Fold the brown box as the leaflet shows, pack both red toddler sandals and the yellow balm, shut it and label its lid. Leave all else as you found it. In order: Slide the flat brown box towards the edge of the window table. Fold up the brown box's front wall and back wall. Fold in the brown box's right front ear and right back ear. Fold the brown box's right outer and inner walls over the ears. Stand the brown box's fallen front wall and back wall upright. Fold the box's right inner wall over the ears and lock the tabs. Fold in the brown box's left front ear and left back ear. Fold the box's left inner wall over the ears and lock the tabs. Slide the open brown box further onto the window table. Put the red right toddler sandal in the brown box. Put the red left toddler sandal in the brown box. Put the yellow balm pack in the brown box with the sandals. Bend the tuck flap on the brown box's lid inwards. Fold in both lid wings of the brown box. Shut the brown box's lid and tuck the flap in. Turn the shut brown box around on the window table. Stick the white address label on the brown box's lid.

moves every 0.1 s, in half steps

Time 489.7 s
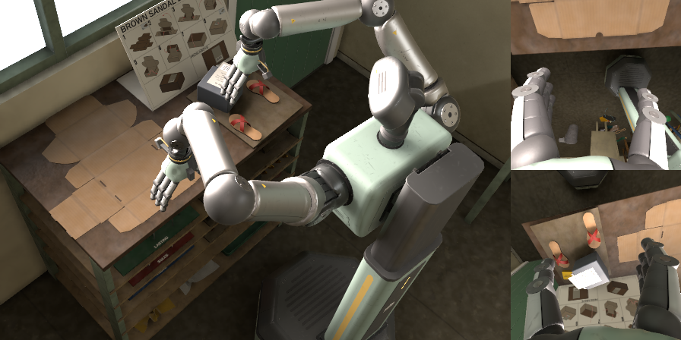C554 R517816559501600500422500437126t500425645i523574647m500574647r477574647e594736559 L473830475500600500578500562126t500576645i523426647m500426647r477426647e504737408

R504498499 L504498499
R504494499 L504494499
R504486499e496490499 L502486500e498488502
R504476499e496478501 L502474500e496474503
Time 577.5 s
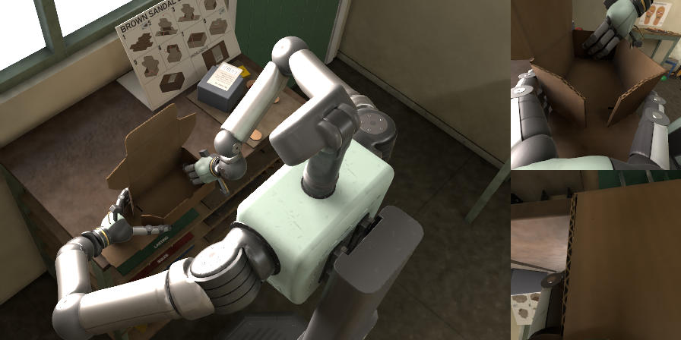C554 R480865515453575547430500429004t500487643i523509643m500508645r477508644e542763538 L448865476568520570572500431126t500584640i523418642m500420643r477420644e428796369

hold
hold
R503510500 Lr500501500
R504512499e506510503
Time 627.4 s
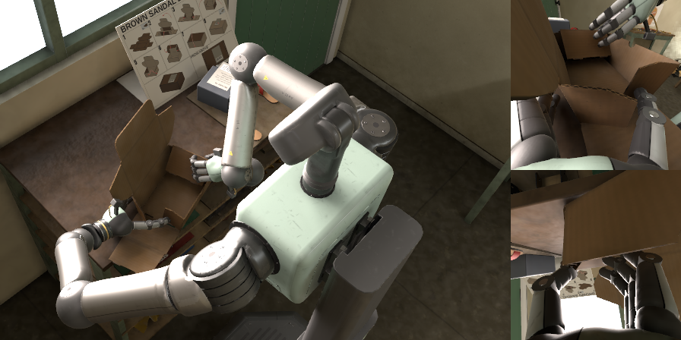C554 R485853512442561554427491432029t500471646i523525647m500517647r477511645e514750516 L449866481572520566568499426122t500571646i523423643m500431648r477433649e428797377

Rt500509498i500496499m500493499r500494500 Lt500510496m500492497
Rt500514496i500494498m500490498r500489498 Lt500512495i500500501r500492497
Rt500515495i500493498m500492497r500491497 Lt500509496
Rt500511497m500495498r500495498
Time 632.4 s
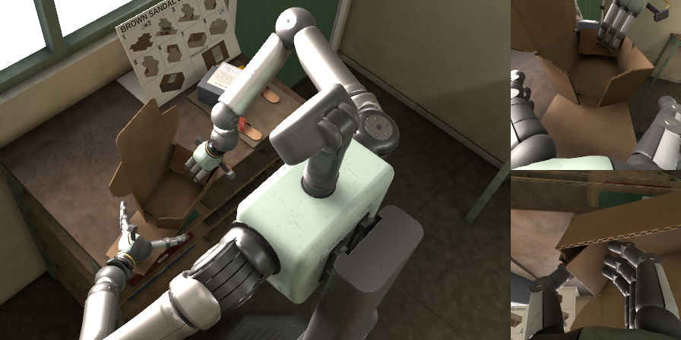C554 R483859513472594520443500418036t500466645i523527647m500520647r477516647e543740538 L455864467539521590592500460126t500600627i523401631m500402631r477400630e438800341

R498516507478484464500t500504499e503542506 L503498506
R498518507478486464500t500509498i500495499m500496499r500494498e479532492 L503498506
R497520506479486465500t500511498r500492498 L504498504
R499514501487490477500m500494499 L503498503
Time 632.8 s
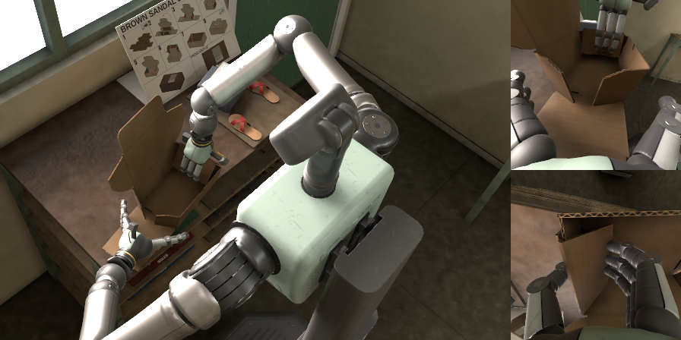C554 R482861513495600502453500411042t500462645i523524646m500522647r477520648e540746537 L455864469539521590592500460126t500600627i523401631m500402631r477400630e438801342

Rt500514498i500498500r500489497
Rt500516497m500493498
Rt500517497r500487496
Rt500518497i500497499m500492498 L503498503500502500500
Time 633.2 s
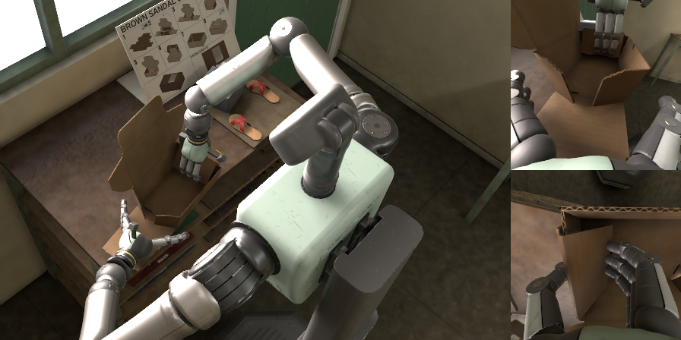C554 R482862513499600500455499411043t500462645i523524647m500522647r477520648e539746537 L455864469539521590592500460126t500600627i523401631m500402631r477400630e438801342

L495498518500508500500
Rt500519496i500496499m500492498r500486496 L488498538500516500500
L495498539500514500500
Rt500521496m500491498r500486496 L508500533
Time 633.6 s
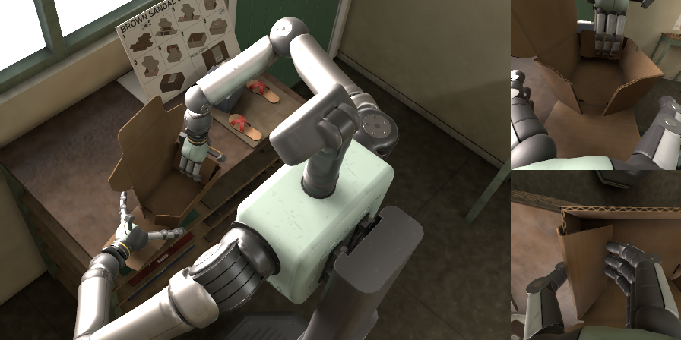C554 R482862514499600499455499411042t500462645i523524646m500522647r477520648e539746537 L453864475547520586588500452126t500600627i523401631m500402631r477400630e436802350

L519500526
Rt500522495i500495499m500490497r500484495 L519498524
L512498516
hold
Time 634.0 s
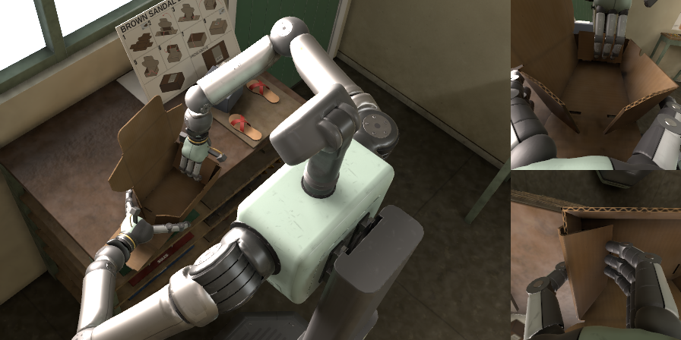C554 R482861514499600499455499411041t500463645i523523646m500521646r477519648e539746537 L457864480547520586588500452126t500600627i523401631m500402631r477400630e437804354

hold
hold
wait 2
Lt500497503i500503502m500503502r500503502
Lt500494505i500507504m500507504r500507504
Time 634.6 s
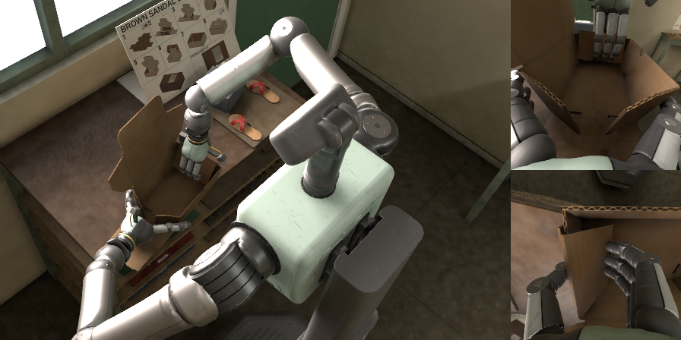C554 R482861514499600499455499411041t500463645i523523646m500521646r477519648e539746537 L457865480547520586588500452126t500600627i523402631m500402631r477401631e437804354

Lt500491508i500510507m500510507r500510507
Lt500489509i500512508m500512508r500512508
Lt500488509i500499499m500511507r500511507
L504498502t500501499i500497498m500510506r500509506
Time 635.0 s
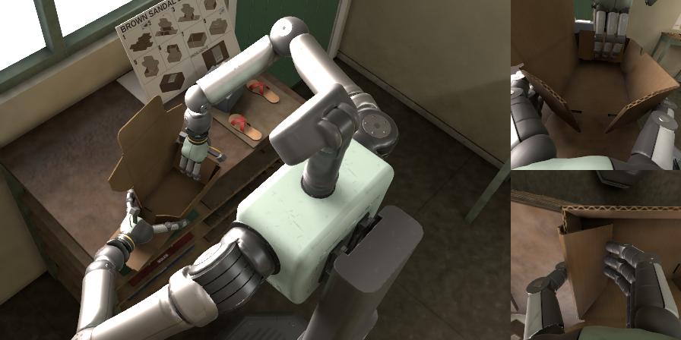C554 R482861514499600499455499411041t500463645i523523646m500521646r477519648e539746537 L456865479547521586588500452126t500593634i523408635m500413639r477413639e437804354

Lm500501500r500509506
Lr500505503
Li500499499r500506503
Lt500494504i500501500m500504502r500502500
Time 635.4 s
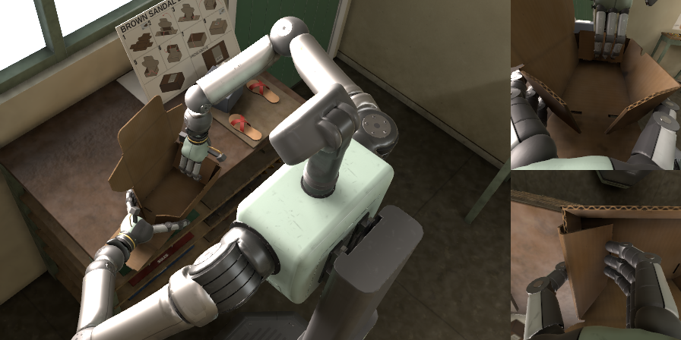C554 R482861514499600499455499411040t500463645i523523646m500521646r477519648e539746537 L456865480547521586588500452126t500595632i523405633m500413638r477419643e437804354

Lt500488508i500504502m500507504r500504502
Lt500483510i500506504m500510505r500507503
R506508500502502496500t500513498i500498500m500495499r500491497 Lm500510505
R506506503502508496500t500502500i500499500m500499500r500498500 L504498504500502500500t500489506m500510505r500508503
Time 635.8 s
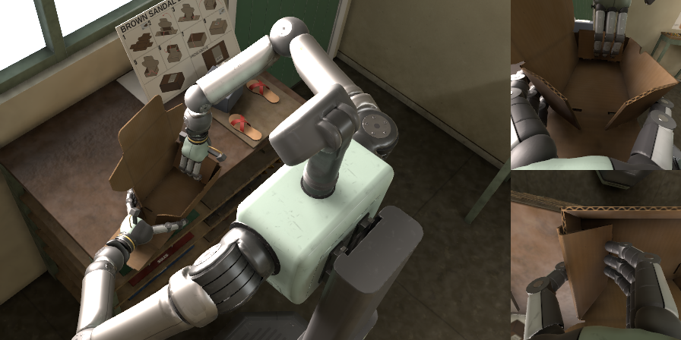C554 R482861514500600499454499411041t500462645i523522646m500521646r477520648e539746537 L456865479547521586588500452126t500588636i523409636m500415640r477420643e436804354

R504506504501512499500t500499500i500501500m500501500r500501500 Lt500490505i500504502m500511505r500509503
R505504509501512499500i500502500m500501500 L505496506t500491505m500511505r500509504
R504500507501510499500t500502500m500501500r500500499 Li500503501
Rt500503500i500502500m500501500 Lt500493504m500508504
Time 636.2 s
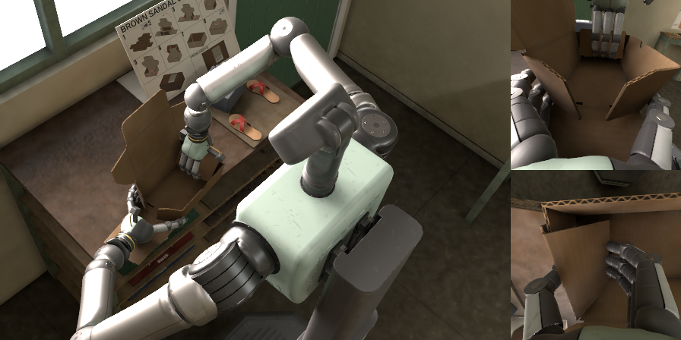C554 R482862515500600499448500415048t500457645i523524646m500523647r477523648e540747537 L457865480548521585587500451126t500585638i523412637m500419642r477424645e436804354

Rt500502499i500499500m500499500r500495498 L503498497t500491505i500503502m500510505r500507503
Rt500506499i500497500m500497499r500494498 Li500504502r500507503
R501500499500502500500t500512498i500494499m500494498r500492498 Lr500507503
Rt500518497i500493498m500493498 Lt500492504i500504502m500510504r500507503
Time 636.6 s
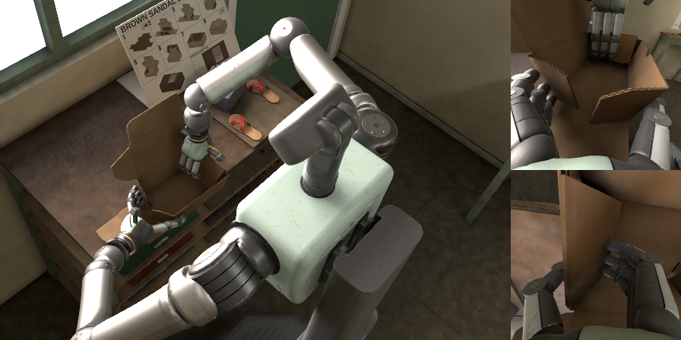C554 R482862515500600500446500416045t500458645i523525646m500520645r477517646e540747537 L457865479547521586587500452126t500579642i523416639m500424645r477429647e436804354

Rt500516498r500494498 L503500500t500493504i500503502m500506503r500505502
Rt500511499i500494499m500497500r500496499 Lt500499501i500500501m500502502r500501501
Rt500506500i500496500m500499500r500499500 Li500500501
Rt500504500i500498500m500500501r500501501 L501500499t500499501i500501502m500503502r500501500
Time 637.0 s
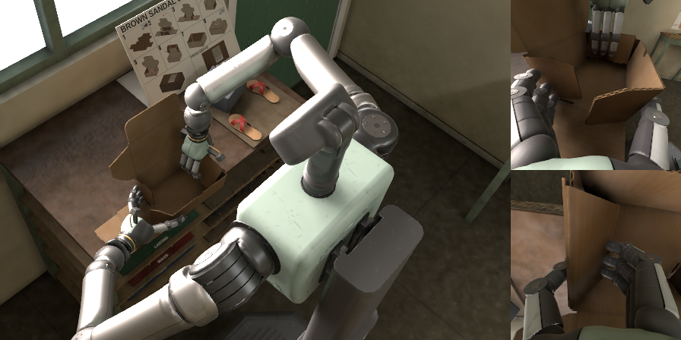C554 R482861515500600499446500416042t500459645i523524646m500519645r477514645e540747537 L457865479547521586587500452126t500577643i523416640m500426646r477431648e437804354

Rt500503500m500501500r500502501 Li500503502r500503499
Rt500502500i500498500 Lt500495503i500505503m500507501r500505499
Rt500502500i500498500m500501500 Li500505503r500504499
Rt500502500i500498500r500501500 Lt500495502m500506500
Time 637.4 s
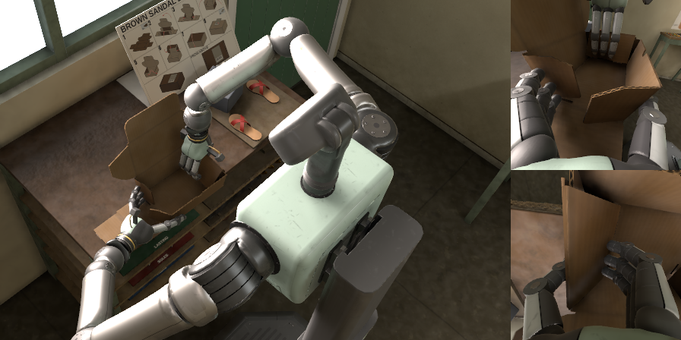C554 R482862515500600499446500416045t500458645i523525647m500520646r477516646e540747537 L457865479547521586587500452125t500574645i523421643m500431647r477436648e437804354

Rt500502500 Li500503502r500502500
L499498499t500499501i500501501m500501500r500499500
Rt500503500i500496499 L492496494t500510495i500493496m500488496r500486496
R503500500t500504500m500499500 L484496488t500523486i500483490m500477491r500471488
